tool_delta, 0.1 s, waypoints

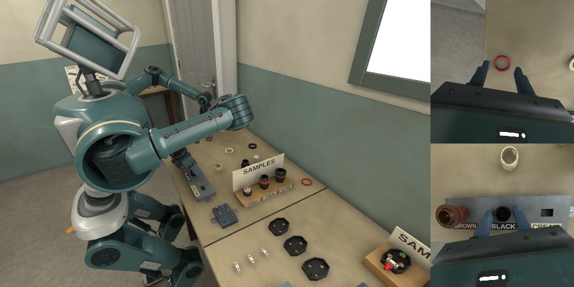R -134 557 692, 32 92 24, 59 1 -81, 45. L -80 565 1012, 0 100 0, 38 0 -92, 54. Base. Camera 598, -4 53 85, 100 8 0

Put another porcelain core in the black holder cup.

R504500491500499498500 L500500500500500500500 B499500500
